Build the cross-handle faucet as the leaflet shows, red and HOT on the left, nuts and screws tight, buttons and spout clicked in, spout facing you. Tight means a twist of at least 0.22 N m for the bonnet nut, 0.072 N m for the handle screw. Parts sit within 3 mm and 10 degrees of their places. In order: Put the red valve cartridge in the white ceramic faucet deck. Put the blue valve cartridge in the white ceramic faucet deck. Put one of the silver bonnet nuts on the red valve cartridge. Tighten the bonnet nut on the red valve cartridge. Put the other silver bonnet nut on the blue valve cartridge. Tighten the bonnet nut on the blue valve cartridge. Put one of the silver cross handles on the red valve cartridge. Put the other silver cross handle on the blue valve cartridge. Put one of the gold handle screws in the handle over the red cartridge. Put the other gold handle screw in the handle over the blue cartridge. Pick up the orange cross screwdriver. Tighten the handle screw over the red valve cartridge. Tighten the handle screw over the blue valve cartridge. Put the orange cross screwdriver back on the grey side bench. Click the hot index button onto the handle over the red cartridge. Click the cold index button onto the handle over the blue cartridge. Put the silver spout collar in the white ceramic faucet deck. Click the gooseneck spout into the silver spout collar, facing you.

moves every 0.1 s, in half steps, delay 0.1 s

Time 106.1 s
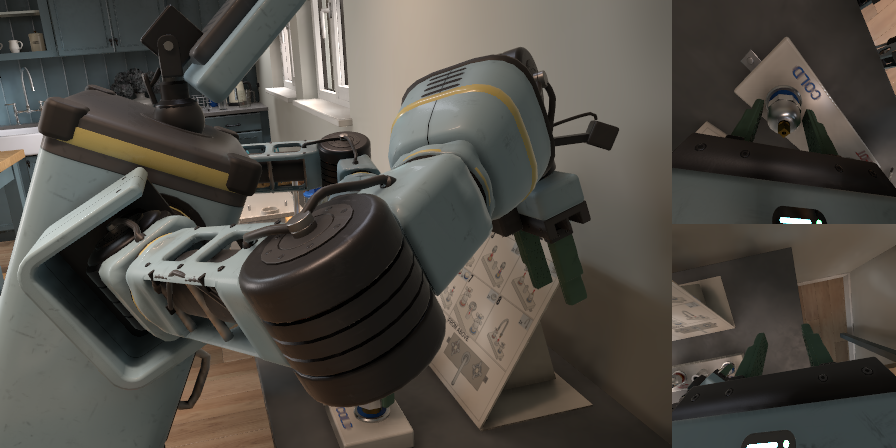C517 R553564396531595501525492403047e497534332 L504627447499600500420499560054e501552521

L500500500500488500500
L500500500500496500476
hold
hold
hold
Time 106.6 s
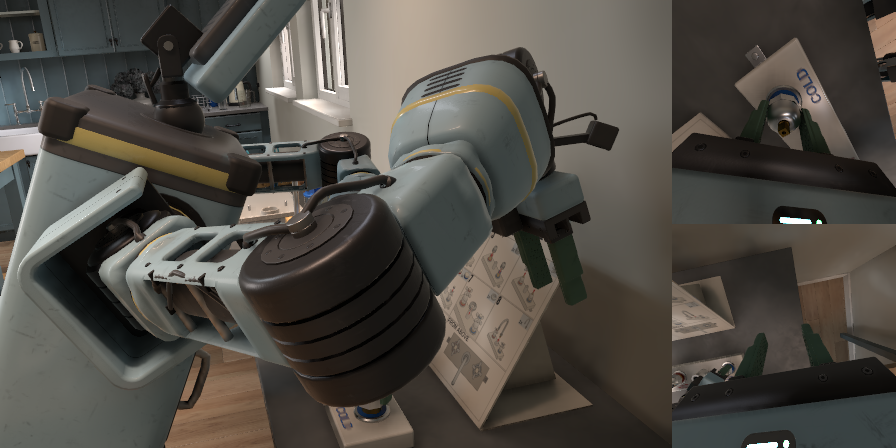C517 R553564396531595501525492403047e497534332 L504627447499600500417499555041e501552521

L500500500500504500500
L500502500500528500500
L500502500500554500500e500494497
L500502500500582500500
L500502500500602500500
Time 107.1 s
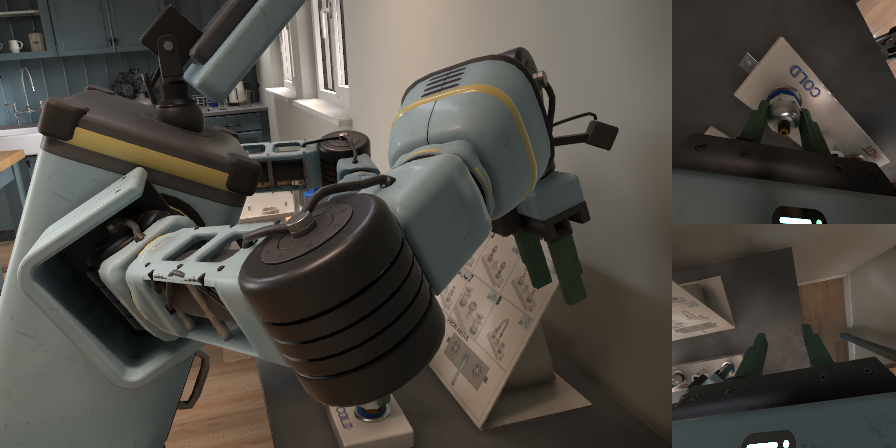C517 R553564396531595501525492403047e497534332 L504627447500600500444500583041e501551521

L500502500500608500500
L500502500500610500500
L500502500500610500500
L501502499500610500500
L500502497500610500500e500494497
